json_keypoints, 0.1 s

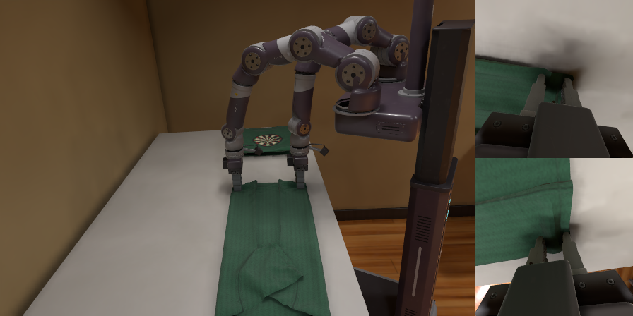R 273 117 17, 0 1 -100, 50 -87 0, 28. L 475 232 17, 0 0 -100, 50 -86 0, 29. Base. Camera -235 1206 657, 53 -74 -40, -83 -55 -8
{"right": {"points": [272.7, 116.0, 136.9, 261.0, 137.6, 17.0, 285.2, 95.7, 16.8]}, "left": {"points": [475.0, 232.6, 136.7, 487.2, 211.2, 16.7, 462.7, 253.2, 16.6]}, "base": [0.0, 0.0, 0.000]}

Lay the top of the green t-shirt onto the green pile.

{"right": {"points": [271.8, 119.0, 135.2, 261.3, 138.1, 15.2, 282.9, 100.5, 15.2]}, "left": {"points": [472.1, 235.0, 133.6, 482.9, 215.7, 13.6, 460.8, 253.5, 13.6]}, "base": [0.0, 0.1, 0.000]}
